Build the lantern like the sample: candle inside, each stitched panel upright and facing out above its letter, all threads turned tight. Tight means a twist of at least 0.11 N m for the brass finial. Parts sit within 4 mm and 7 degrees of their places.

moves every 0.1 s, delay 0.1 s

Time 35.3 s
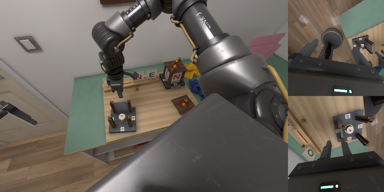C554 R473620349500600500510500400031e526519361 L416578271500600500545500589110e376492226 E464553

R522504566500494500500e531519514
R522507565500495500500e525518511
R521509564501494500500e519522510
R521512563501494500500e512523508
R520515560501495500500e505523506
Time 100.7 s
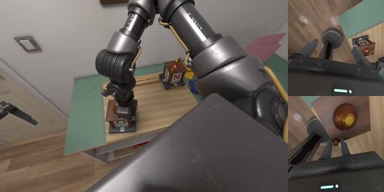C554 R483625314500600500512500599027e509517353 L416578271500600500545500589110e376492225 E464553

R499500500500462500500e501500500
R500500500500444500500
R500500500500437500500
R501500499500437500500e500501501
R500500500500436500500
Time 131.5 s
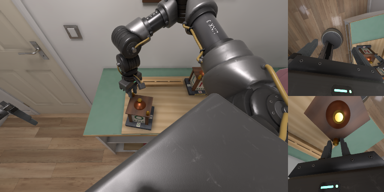C554 R486625346500600500457500410027e535527365 L416578271500600499545500589110e376492225 E464553

R501500500500436500500
R500499500500437500500e498494498
R500500500500437500500
R500500500500437500500
R500500499500443500500e498495498
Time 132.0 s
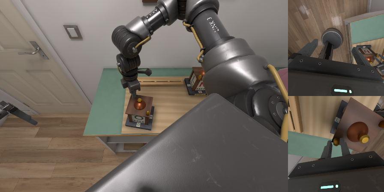C554 R486625346500600500553500415027e535525365 L416578271500600500545500589110e376492225 E464553

R500499500500455500500
R500500500500471500500
R500500500500486500500
R500500500
hold
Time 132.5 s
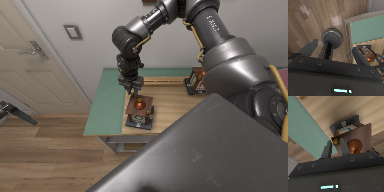C554 R486625346500600501595500468027e534524365 L416578271500600500545500589110e376492225 E464553

hold
hold
hold
R500501500
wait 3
R500499499500500500484
hold
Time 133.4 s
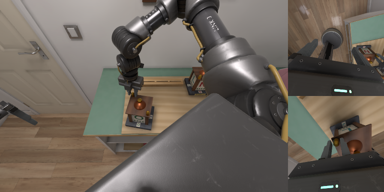C554 R486626346500600501595500468027e534524364 L416578271500600500545500589110e376492225 E464553

R500500500
hold
hold
hold
R500500501500510500493
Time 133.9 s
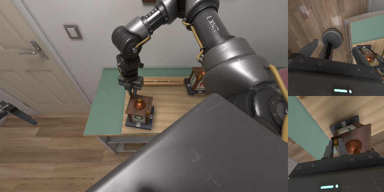C554 R486625346500600500595500468017e534524365 L416578271500600500545500589110e376492225 E464553

R500500501500528500504
R500500501500545500500e501502501
R500500501500556500500
R500500501500561500500
R500500500500563500500e501504501
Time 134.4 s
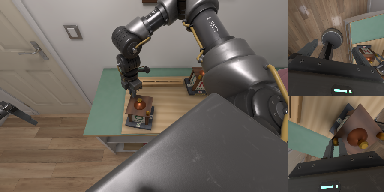C554 R486626346500600500547500411017e535526365 L416578271500600500545500589110e376492225 E464553

R500500500500564500500
R500500500500564500500
R500500500500564500500e501504501
R500500500500563500500
R500500500500563500500
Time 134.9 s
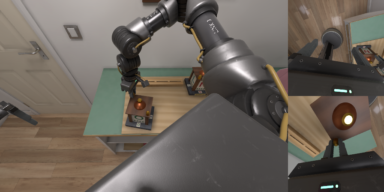C554 R486626346500600500449500414017e536527366 L416578271500600500545500589110e376492225 E464553

R500500500500564500500
R500500500500563500500e501504501
R500500500500563500500
R499500500500564500500
R499500500500564500500e501502501
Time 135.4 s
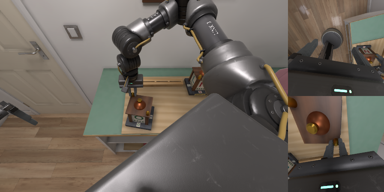C554 R486626346500600500400500507017e537530367 L416578271500600500545500589110e376492225 E464553

R499500500500564500500
R499500500500563500500
R499500500500563500500
R499500500500564500500e501503501
R499500500500563500500
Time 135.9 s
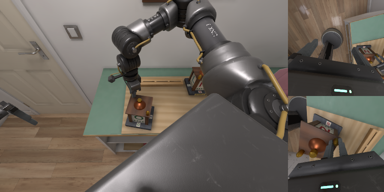C554 R486626346500600500463500593017e537532367 L416578271500600500545500589110e376492225 E464553

R499500500500563500500
R499500500500557500500e501502501
R499500500500545501500
R499500500500529501500
R499500501500514500500
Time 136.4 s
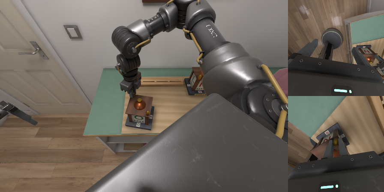C554 R486626346500600500554500584017e537533368 L416578271500600500545500589110e376492225 E464553

hold
hold
R499500501500500501510
hold
hold
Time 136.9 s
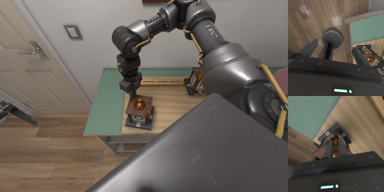C554 R486626346500600500560500580023e537534368 L416578271500600500545500589110e376492225 E464553

hold
R500499499500496500500
R500499499500481500500
R500500499500463500500
R500500500500448500500e499495499
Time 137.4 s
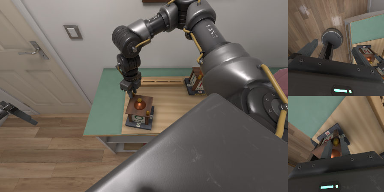C554 R486625346500600500546500589027e538534368 L416578271500600500545500589110e376492225 E464553

R500500500500441500500
R500500500501438500500
R501500500501436500500e499495499
R501500500500436500500
R500500500500437500500
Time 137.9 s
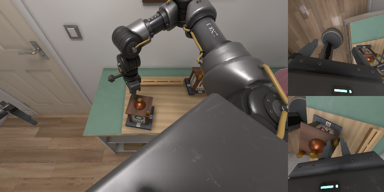C554 R486626346500600500445500584027e537532367 L416578271500600500545500589110e376492225 E464553

R500500500500436500500e497495498
R500499500500436500500
R500499500500436500500
R500500499500436500500e498496499
R500500500501436500500
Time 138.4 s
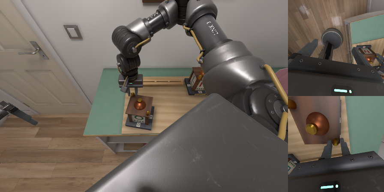C554 R486626346500600500403500477027e536529366 L416578271500600500545500589110e376492225 E464553

R500500500500436500500
R500500500500436500500e498495498
R500500500500437501500
R500500500500436501500
R501500500500437500500e498495498
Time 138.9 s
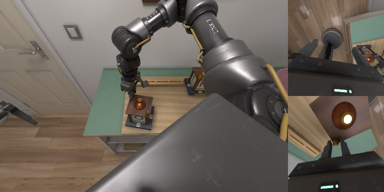C554 R486626346500600500478500402027e536527366 L416578271500600500545500589110e376492225 E464553

R500500500500436500500
R500499500500436500500
R500500500500436500500e498495498
R500500500500438500500
R500500499500449500500
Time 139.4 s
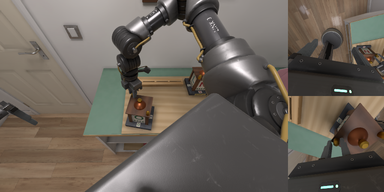C554 R486626346500600500571500430027e535525365 L416578271500600500545500589110e376492225 E464553

R500499500500463500500
R500500500500479500500
R500500500
hold
hold
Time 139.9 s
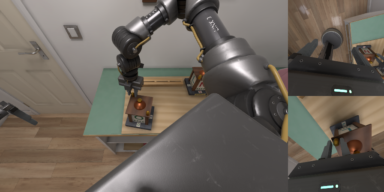C554 R486626346500600500595500468027e534524365 L416578271500600500545500589110e376492225 E464553

R500500500500500500484
hold
hold
hold
R499500500500510500500
R499500500500528500493e500499500
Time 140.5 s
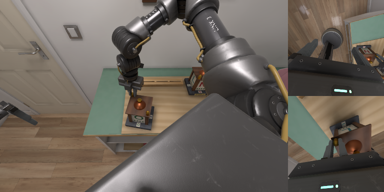C554 R486626346500600500595500469017e534524365 L416578271500600500545500589110e376492225 E464553

R499499500500545500504
R499499500500556500500
R499499500500562500500
R499499500500563500500e501503501
R499499500500563500500
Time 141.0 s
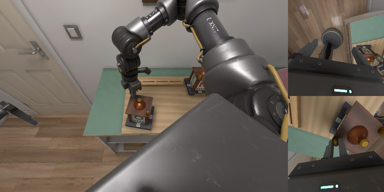C554 R486626346500600500546500411017e535526365 L416578271500600499545500589110e376492225 E464553

R499499500500564500500
R499499500500565500500e502504501
R499499500500564500500
R499499500501563500500
R499499500501563500500e500503501
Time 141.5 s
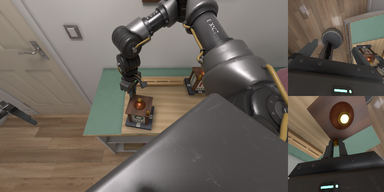C554 R486625345500600500440500420017e536528366 L416578271500600499545500589110e376492225 E464553

R499499500500564500500
R499499500500564500500
R499499500500564500500e501503501
R499499500500564500500
R499499500500564500500
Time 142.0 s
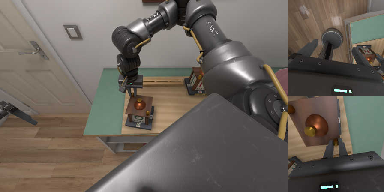C554 R486626345500600500402500518017e536530367 L416578271500600500545500589110e376492225 E464553

R499499500500563500500e502503501
R499499500500564500500
R499499500500564500500
R499499500500564500500e501503501
R500499500500564500500
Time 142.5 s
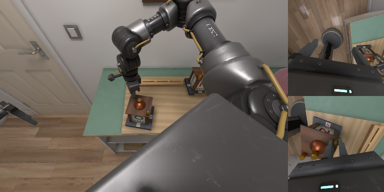C554 R486626346500600500485500599017e537533367 L416578271500600500545500589110e376492225 E464553

R500499500500557500500
R500499500500545500500
R499499500500528500500e500499500
R499499500500513500500
R499499500500504500500
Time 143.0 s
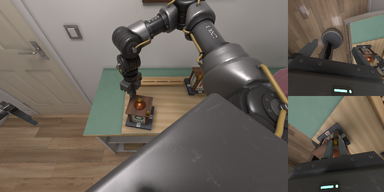C554 R486626346500600500558500581017e537534367 L416578271500600499545500589110e376492225 E464553

hold
hold
R500499500500500500510
hold
hold
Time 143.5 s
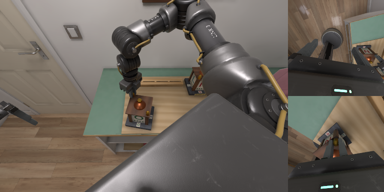C554 R486626346500600500560500580023e537534368 L416578271500600500545500589110e376492225 E464553

hold
R500500500500495500500
R500500500500475500500
R500500500500452500500
R500500500500440500500e499495499
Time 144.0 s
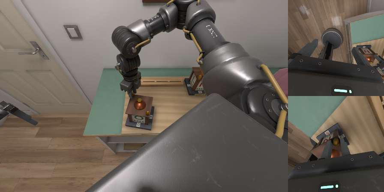C554 R486626346500600500541500591027e537534367 L416578271500600500545500589110e376492225 E464553

R500500500500437500500
R500500500500437500500
R500500499500436500500e499495499
R500500500500436500500
R500499500500436500500
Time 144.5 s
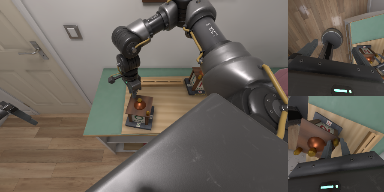C554 R486626346500600500428500570027e537531367 L416578271500600499545500589110e376492225 E464553

R500499500500436500500e499495499
R500500500500436501500
R500500500500437501500
R501500500500437500500e498494498
R501500500501437500500
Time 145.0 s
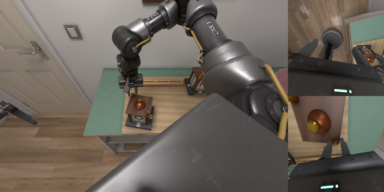C554 R486626346500600500403500476027e537530367 L416578271500600500545500589110e376492225 E464553

R500500500501437500500
R500500499500436500500e499495499
R500500500500437500500
R500500500500436500500
R500500500500436500500e498494498
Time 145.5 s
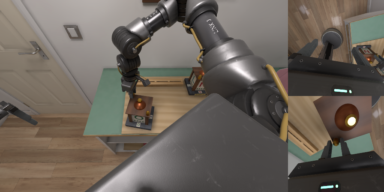C554 R486626346500600500490500401027e535527366 L416578271500600500545500589110e376492225 E464553

R500499500500437500500
R500499500500436500500
R500500499500436500500
R500500500500436500500e498495498
R500500500500436500500
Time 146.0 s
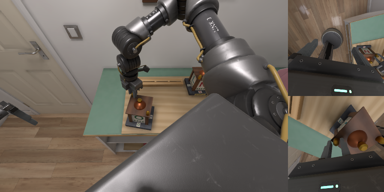C554 R486626346500600500578500438027e535525365 L416578271500600500545500589110e376492225 E464553

R500500500500438500500
R500500499500445500500e498495498
R500499500500455500500
R500499500500473500500
hold
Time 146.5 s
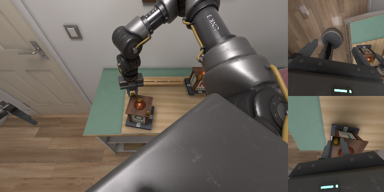C554 R486625346500600500596500529027e534522364 L416578271500600500545500589110e376492225 E464553

hold
hold
R500500500500500500473
hold
hold
hold
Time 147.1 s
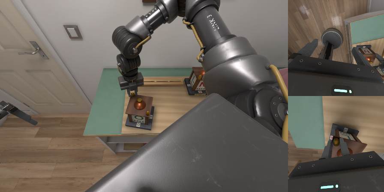C554 R486625346500600500595500530018e534522364 L416578271500600500545500589110e376492225 E464553

hold
hold
R500500500500514500500
R500500500500537500500
R500500500500556500500
R500500500500563500500e501503501
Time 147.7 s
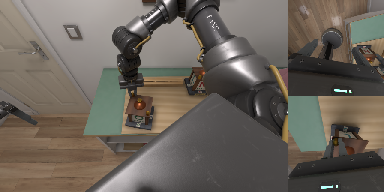C554 R486625346500600500600500508017e534523364 L416578271500600500545500589110e376492225 E464553

R499500500500563500500
R499500500500563500500
R499500500500563500500
R499500500500564500500e502503502
R499500500500564500500
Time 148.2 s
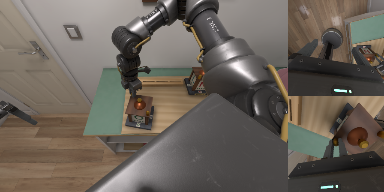C554 R486625346500600500552500415017e535526365 L416578271500600500545500589110e376492225 E464553

R499500500500564500500
R499500500500564500500e501503501
R499500500500563501500
R499500500500563501500
R499500500500563500500
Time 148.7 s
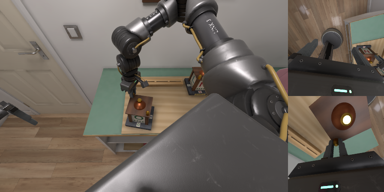C554 R486626346500600500437500423017e536528366 L416578271500600500545500589110e376492225 E464553

R499500501500564500500e501503501
R499500501500564500500
R499500501500564500500
R499500501500564500500e501503501
R499499501500563500500
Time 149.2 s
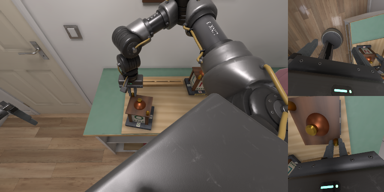C554 R486626346500600500401500512017e537530367 L416578271500600500545500589110e376492225 E464553

R500499501500564500500
R500499501500564500500
R500499501500564500500e500502500
R500499500500564500500
R499499500500564500500
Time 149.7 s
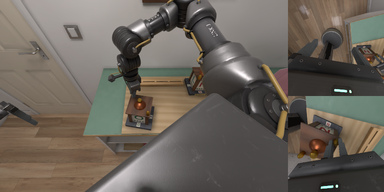C554 R486626346500600500467500594018e537533367 L416578271500600500545500589110e376492225 E464553

R499500500500559500500
R500500500500550500500e500500500
R501500500500535500500e498494498
R501500500500518500500
hold
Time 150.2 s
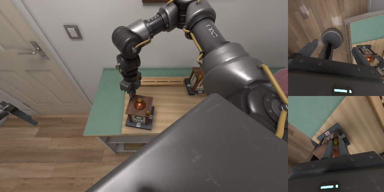C554 R486626346500600500556500583018e537533367 L416578271500600499545500589110e376492225 E464553

hold
hold
R500500500500500500517
hold
R500499500
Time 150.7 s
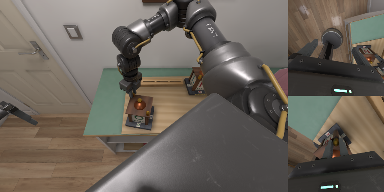C554 R486626346500600501560500580034e537532367 L416578271500600500545500589110e376492225 E464553

hold
hold
hold
R500491499
R500482501500499500500
R498470510500495500500e507472494
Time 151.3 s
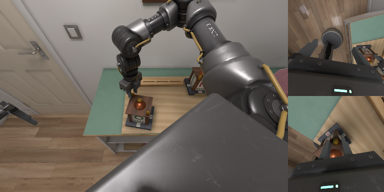C554 R486624346500600500560500580034e537532367 L416578271500600500545500589110e376492225 E464553

R496465521500490500540e508465491
R493464535500485500540e508468491
R490468547500481500540e504478493
R489474555500480499540e497485494
R488479556500480500528e490489494
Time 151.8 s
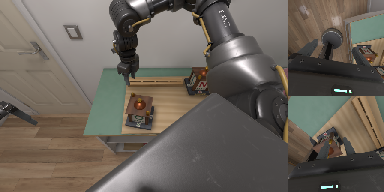C554 R482607362500600500540500592059e540517363 L416578271500600500545500589110e376492226 E464553

R489486553500481500500
R491492546501484500500
R494499532501490500500
R497504518501495500500
R499506507
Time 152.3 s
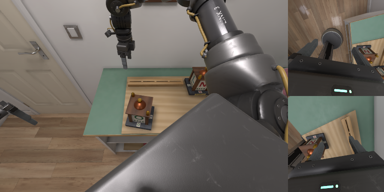C554 R478602384500600499515501599080e534516362 L416578271500600500545500589110e376492225 E464553

hold
hold
hold
R500499500
hold
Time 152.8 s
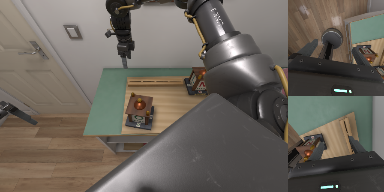C554 R478603385500600500514500599080e533516362 L416578271500600500545500589110e376492225 E464553

hold
hold
hold
hold
hold
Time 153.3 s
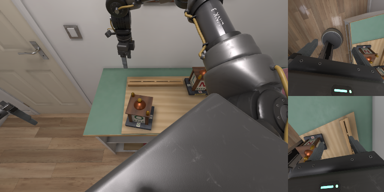C554 R478603385500600500514500599080e533516362 L416578271500600500545500589110e376492225 E464553

hold
hold
hold
hold
hold
